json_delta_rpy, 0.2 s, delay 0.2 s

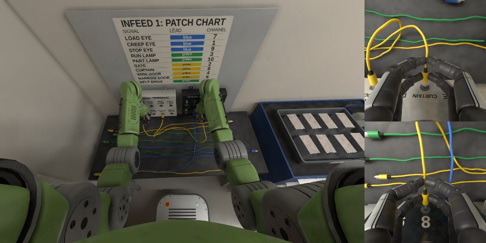R 573 -123 85, 0 0 -100, -4 100 0, 0, tips 19 -7 144, 18 5 143, -18 11 144, -18 -12 144. L 559 232 86, 0 0 -100, -5 100 0, 0, tips 19 9 144, 18 -4 144, -18 -11 144, -18 12 145. Base. Head 0 57. Camera 105 0 788, 54 0 -84, 0 -100 0

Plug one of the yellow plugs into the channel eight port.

{"right": {"position": {"x": 5.4, "y": 0.1, "z": 1.2}}, "left": {"position": {"x": 5.6, "y": 0.1, "z": 0.3}}, "base": {"forward": -0.3, "left": 0.0, "turn_left": 0.0}}
